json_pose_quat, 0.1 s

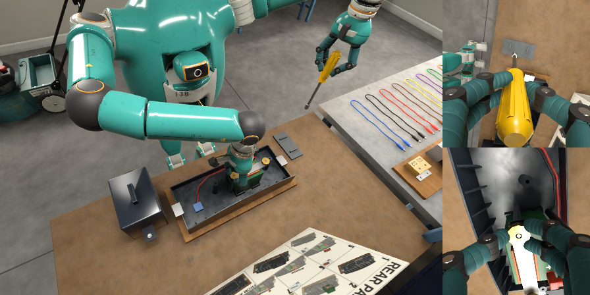R 481 -20 151, -2 0 -100, -99 14 2, 13, tips 0 -15 144, 12 16 146, -12 15 146. L 391 318 364, 0 0 -100, 99 16 0, 13, tips 0 16 145, 12 -12 145, -12 -16 146. Base. Camera 704 -227 742, -46 31 -83, 47 88 6
{"right": {"position": [0.481, -0.020, 0.151], "rotation": [0.007, 0.654, -0.756, -0.007], "gripper": 0.013, "thumb": [0.000, -0.015, 0.144], "index": [0.012, 0.016, 0.146], "middle": [-0.012, 0.015, 0.146]}, "left": {"position": [0.391, 0.318, 0.364], "rotation": [0.000, -0.646, -0.763, 0.002], "gripper": 0.013, "thumb": [0.000, 0.016, 0.145], "index": [0.012, -0.012, 0.145], "middle": [-0.012, -0.016, 0.146]}, "base": [0.000, 0.000, 0.000]}

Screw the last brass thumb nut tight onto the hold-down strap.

{"right": {"position": [0.479, -0.022, 0.152], "rotation": [0.006, 0.457, -0.890, -0.008], "gripper": 0.000, "thumb": [0.000, 0.002, 0.136], "index": [0.012, 0.002, 0.141], "middle": [-0.012, 0.001, 0.141]}, "left": {"gripper": 0.000, "thumb": [0.000, -0.003, 0.136], "index": [0.012, -0.001, 0.141], "middle": [-0.012, 0.004, 0.137]}}
